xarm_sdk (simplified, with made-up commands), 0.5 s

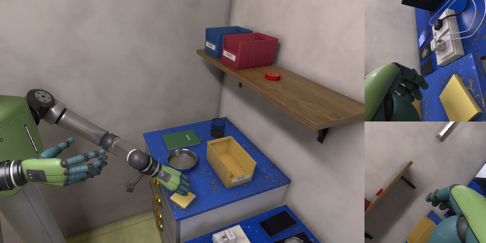R 466 -115 435, 36 93 -11, 93 -36 1, 96, tips 15 -12 123, 21 106 124, 4 106 125, -13 107 122, -28 104 102. L 676 93 79, 32 50 -81, -85 52 -1, 53, tips 15 -10 125, 20 -86 127, 4 -71 121, -12 -75 120, -27 -80 109. Camera 773 -518 800, -11 83 -54, 99 14 1
right.set_servo_cartesian([466.3, -114.6, 435.2, 174.6, -83.8, 74.3])
right.set_gripper_position(850)
right.move_thumb(14.9, -12.0, 123.1)
right.move_index(21.1, 105.6, 124.2)
right.move_middle(3.9, 106.3, 125.3)
right.move_ring(-12.6, 106.7, 121.6)
right.move_little(-28.2, 104.3, 102.2)
left.set_servo_cartesian([676.0, 93.4, 79.3, -179.3, 36.2, -121.1])
left.set_gripper_position(472)
left.move_thumb(15.0, -10.2, 125.3)
left.move_index(20.1, -85.9, 126.8)
left.move_middle(4.1, -71.2, 121.2)
left.move_ring(-12.4, -75.0, 120.2)
left.move_little(-27.1, -80.0, 109.0)

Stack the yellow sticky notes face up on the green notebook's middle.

right.set_servo_cartesian([466.3, -114.6, 435.3, 174.5, -83.8, 74.3])
left.set_servo_cartesian([676.0, 93.5, 79.3, -179.2, 36.2, -121.0])
left.set_gripper_position(616)
left.move_thumb(14.9, 11.8, 123.3)
left.move_index(15.1, -104.9, 123.8)
left.move_middle(6.0, -43.5, 74.4)
left.move_ring(-10.2, -39.7, 69.9)
left.move_little(-21.8, -39.1, 60.6)
